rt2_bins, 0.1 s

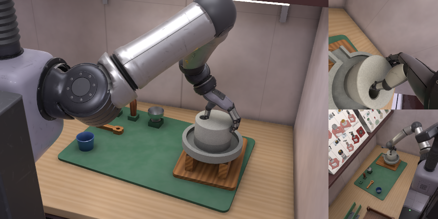R 443 -367 166, -4 2 -100, -4 -100 -2, 65, tips 13 1 104, 18 78 105, 3 79 105, -10 77 102. Base. Camera -488 -460 764, 82 23 -52, 28 -96 2

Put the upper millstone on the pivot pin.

0 128 128 129 128 128 128 94 128 128 128 128 128 128 128 128 128 128 128 128 128 128 128
